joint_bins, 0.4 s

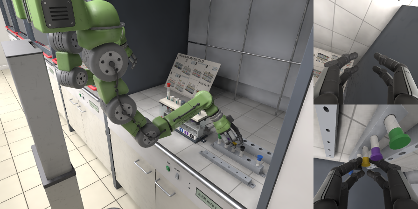R joints 5 9 13 86 119 96 110, 598 -375 87, 37 -56 -74, 83 55 0, 13, tips 18 -14 147, 18 15 147, -18 9 146, -18 -11 146. L joints 30 -4 64 77 122 145 33, 510 444 270, 37 21 -91, -50 87 0, 36, tips 19 26 147, 18 -26 147, -18 -26 147, -18 26 147. Torso joints 838. Base. Camera -160 -802 695, 52 72 -46, 81 -59 -1

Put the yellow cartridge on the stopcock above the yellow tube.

128 127 135 133 124 140 117 0 128 129 127 128 127 127 128 127 128 128 129 128 128 128 128 128 128 128 128 74 128 128 128 128 128 128 128 128 128 128 128 128 128 128 128 128
